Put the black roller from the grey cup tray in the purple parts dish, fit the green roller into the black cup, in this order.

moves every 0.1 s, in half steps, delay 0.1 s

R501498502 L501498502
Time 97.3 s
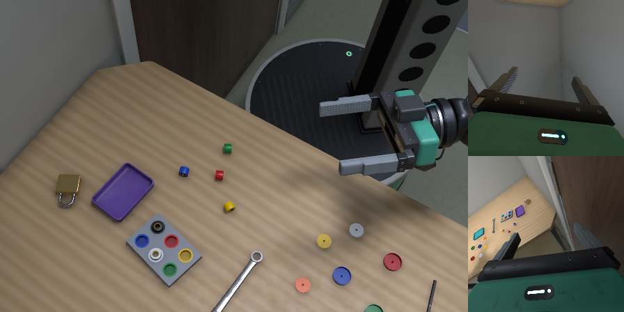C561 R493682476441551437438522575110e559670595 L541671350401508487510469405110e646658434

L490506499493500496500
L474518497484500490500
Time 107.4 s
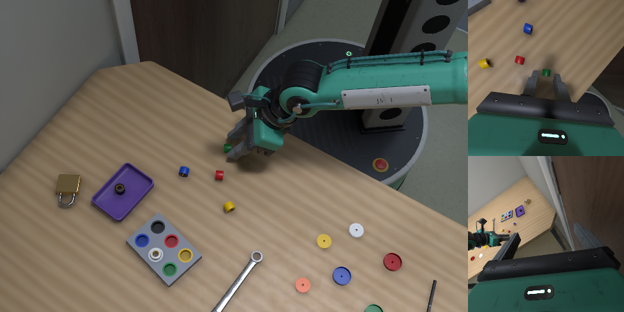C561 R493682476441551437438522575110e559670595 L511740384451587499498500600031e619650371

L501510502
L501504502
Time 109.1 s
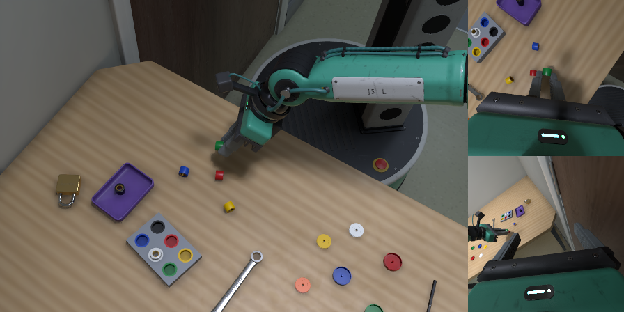C561 R493682476441551437438522575110e559670595 L506731377454588487519524595017e614645365

L472482464447540482500
L472484464447540480500
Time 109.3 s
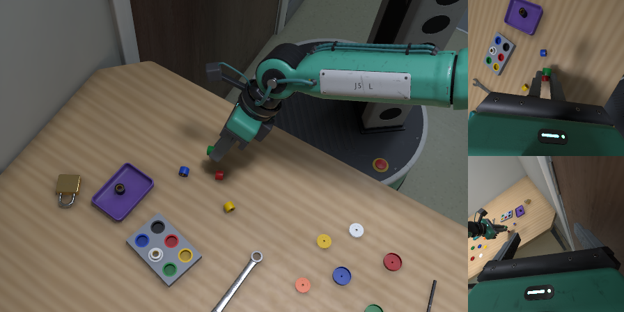C561 R492682476441551437438522575110e559670595 L503729373455587477534540585017e609644362

L474488466450538476500
L474490464449538474500
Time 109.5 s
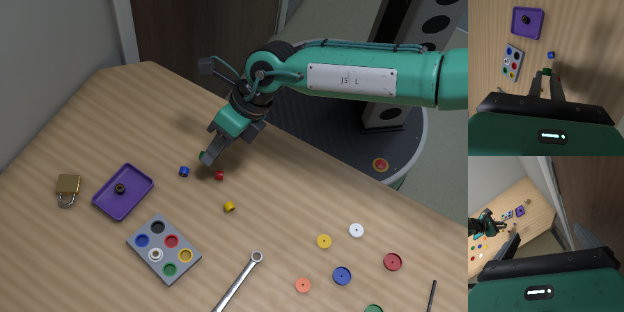C561 R493682476441551437438522575110e559670595 L500728369457584467549552570017e604644360

L474490466450538472500
L474492466451536468500
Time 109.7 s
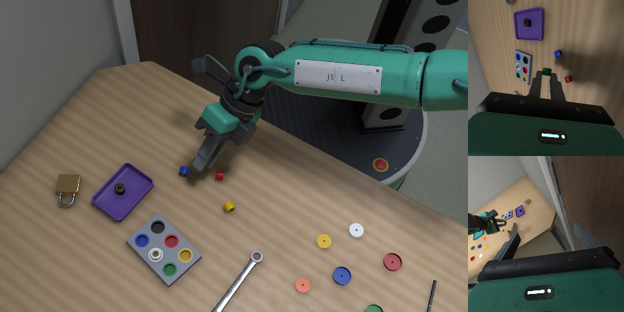C561 R493682476441551437438522575110e559670595 L497727365459581458562559552017e598644359

L474496466451534466500
L474498464452532464500
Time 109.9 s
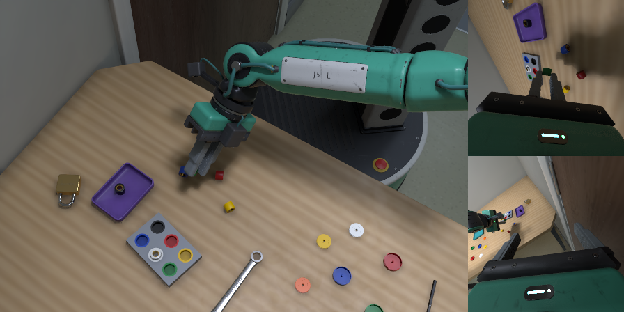C561 R492682476441551437438522575110e559670595 L494726361461577449575559531017e593645359

L472498464452532462500
L471500463455530461500
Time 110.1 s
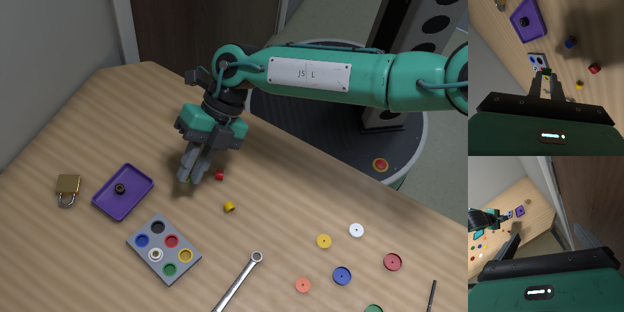C561 R492682476441551437438522575110e559670595 L491726357464571440584553511017e587645360

L471504461455528459500
L473508462460524462500
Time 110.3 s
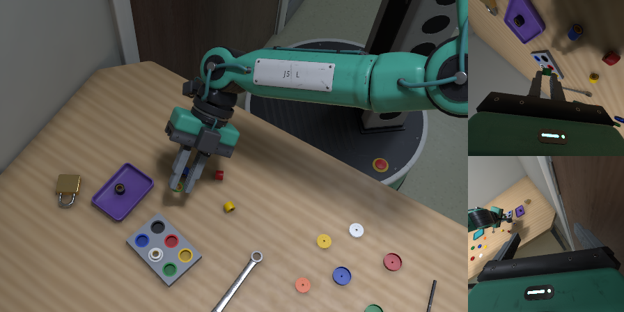C561 R493682476441551437438522575110e559670595 L487727353466565432591541493017e581646360

L474512466464520465500
L477516469471516469500
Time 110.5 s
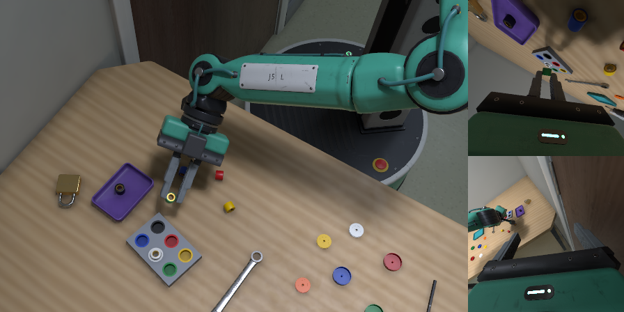C561 R492682476441551437438522575110e559670595 L484728349468559426594526480017e576647362

L481522476476514473500
L488524484482510481500
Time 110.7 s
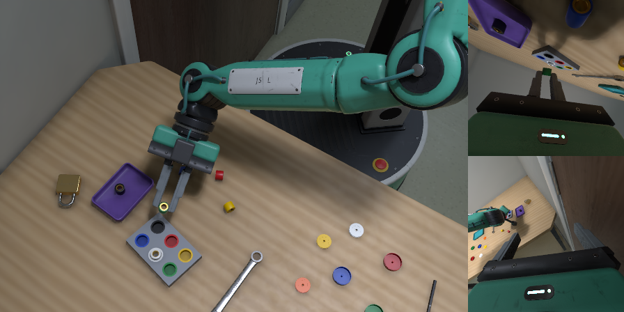C561 R492682476441551437438522575110e559670595 L481730345469553421595512471017e571649364

L494524492489506489500
L499514498
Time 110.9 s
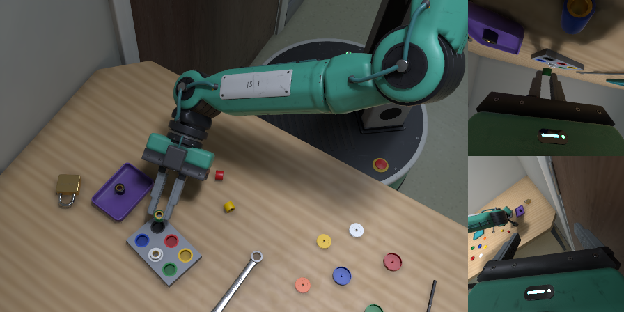C561 R492682476441551437438522575110e559670595 L480733343470550419594503467017e567650367

hold
hold
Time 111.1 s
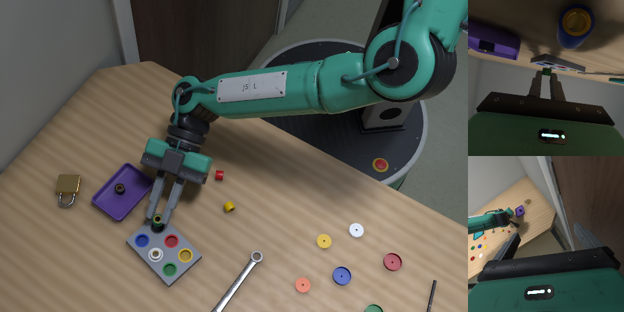C561 R492682476441551437438522575110e559670595 L479735343470548418594500466017e566651368

L501496502
hold
L501500498
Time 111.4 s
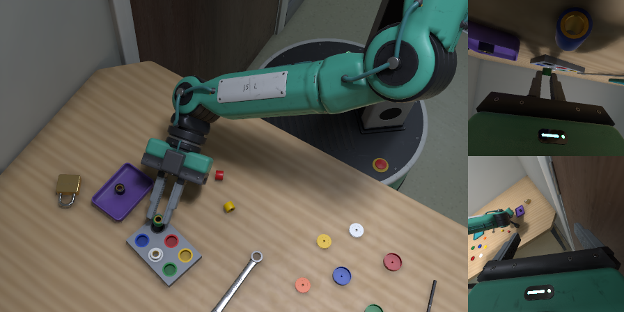C561 R493682476441551437438522575110e559670595 L479735343470549418594500466017e566651368

L500502494501500498500
L500504494
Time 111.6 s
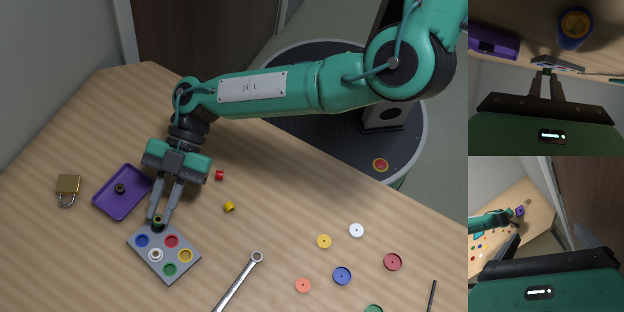C561 R493682476441551437438522575110e559670595 L479735342470549418594500466017e566651368

L499504496
L500504500
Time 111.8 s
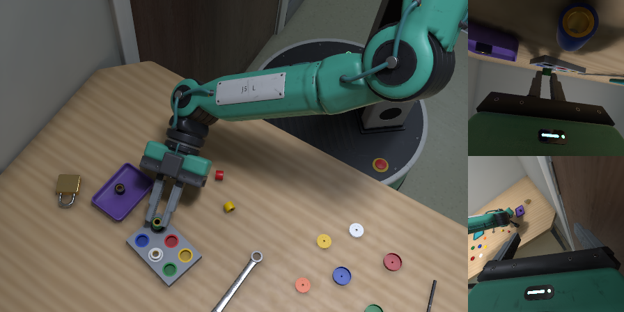C561 R493682476441551437438522575110e559670595 L479735341471549418594500466017e565651369

L501504502
L503506503
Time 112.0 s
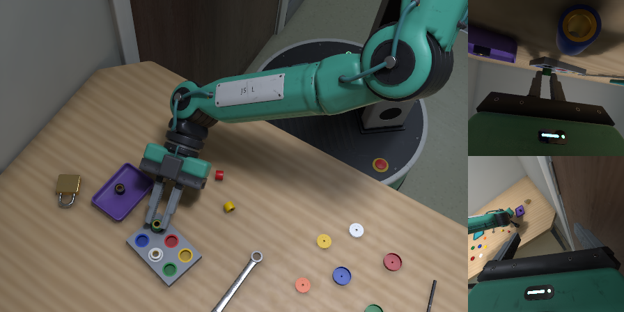C561 R492682476441551437438522575110e559670595 L478736341471549418594500466017e565651369

L503508503498500499500
L501508502
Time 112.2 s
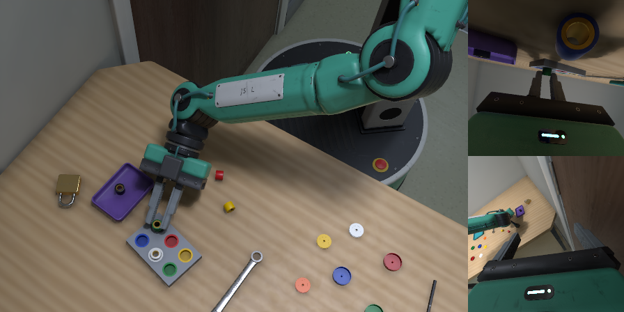C561 R493682476441551437438522575110e559670595 L479737341471549418594500466017e565652369

hold
hold
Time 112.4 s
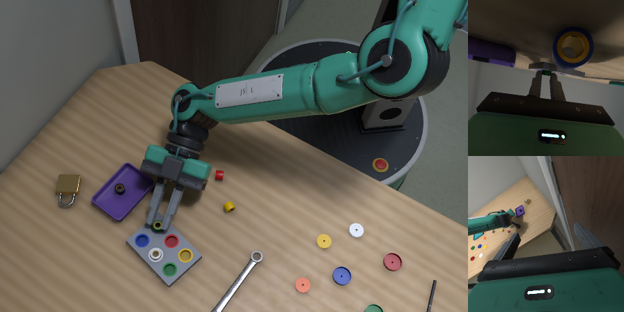C561 R493682476441551437438522575110e559670595 L479738341471549418594499466017e564652370

L502496501500500500510
hold
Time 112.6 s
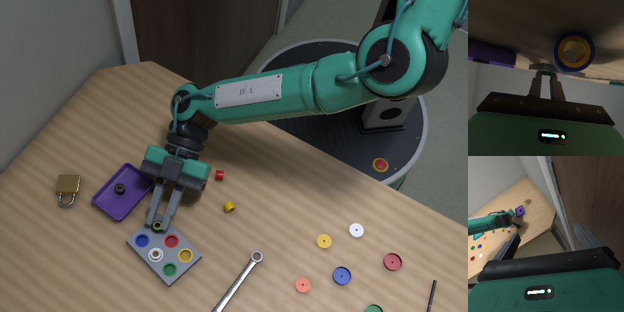C561 R492682476441551437438522575110e559670595 L479738341471549418594499466017e564653371

hold
L501498502
